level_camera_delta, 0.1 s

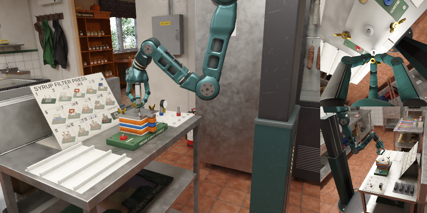R -101 269 1004, -1 100 0, 89 0 -45, 12, tips 0 -15 152, 10 6 151, -14 8 152. Base. Camera 435, -1 27 96, 100 4 0

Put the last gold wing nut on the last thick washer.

R500500500500500500488t500506497i496498498m508496496 B500500500
